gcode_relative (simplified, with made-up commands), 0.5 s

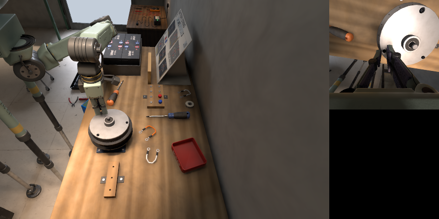R 530 -262 120, 0 0 -100, 5 -100 0, 14. Camera 649 -766 636, 18 66 -73, 98 -19 7

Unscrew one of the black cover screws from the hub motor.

G91 G1 X3.9 Y5.6 Z-0.2 A-0.4 B0.1 C-64.1 S14.0
